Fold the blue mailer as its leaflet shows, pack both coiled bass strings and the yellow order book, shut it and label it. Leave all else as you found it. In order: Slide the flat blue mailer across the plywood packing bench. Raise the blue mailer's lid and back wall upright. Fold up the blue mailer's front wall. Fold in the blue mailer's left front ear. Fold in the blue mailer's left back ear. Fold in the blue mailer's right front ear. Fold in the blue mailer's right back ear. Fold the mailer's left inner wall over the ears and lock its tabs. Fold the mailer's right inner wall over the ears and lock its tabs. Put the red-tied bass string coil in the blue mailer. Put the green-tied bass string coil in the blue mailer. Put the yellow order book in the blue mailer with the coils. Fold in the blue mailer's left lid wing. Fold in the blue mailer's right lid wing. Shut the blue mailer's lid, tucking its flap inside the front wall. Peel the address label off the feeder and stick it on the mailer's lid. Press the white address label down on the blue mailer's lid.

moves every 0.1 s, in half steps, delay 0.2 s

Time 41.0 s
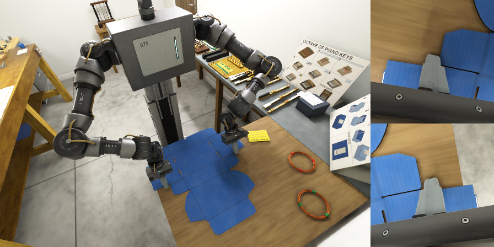C547 R455707339518591463410500457000e388620344 L546707381518591463410500457000e585622439

R500500500 L500500500
R502488496 L500488496500504500500
R506478488500496498500 L496476496496508502500
R515480477494478488500 L476476507486526504500e529488535
R521490469491460480500 L453488526478546505500
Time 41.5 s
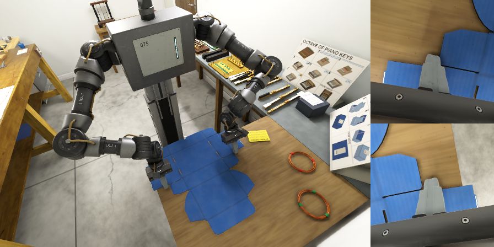C547 R456705338518591463410500456000e387618343 L546705381516591462409499460000e586621439

R521496465487452474500 L439494538474556507500
R523496461483448471500 L435494540472560507500
R523500463483448469500 L437494540470558507500
R523500461483448469500 L439494540470560507500
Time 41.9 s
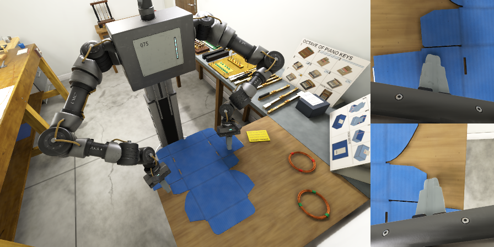C547 R460704331543583466428509431000e372618346 L535703387496584445400492495000e594623455

R521500463483448469500 L439494540468560507500
R521498465483448469500 L437494540468558507500
R519500467483448469500 L434496544470558509500
R519500469485448471500 L436494546472560509500
